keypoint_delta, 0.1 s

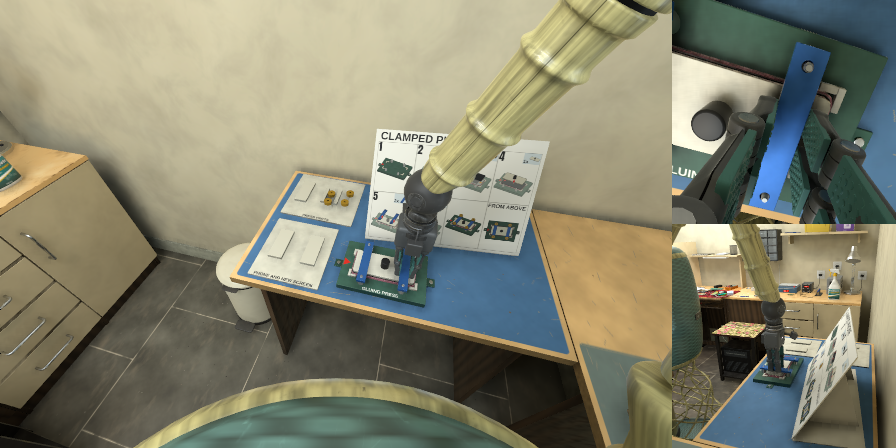R 171 570 416, 0 100 0, 97 0 -26, 21. Base. Head 0 46. Camera 623, 0 72 70, 100 0 0

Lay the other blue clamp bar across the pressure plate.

R500502500509500497490500503 B500500500
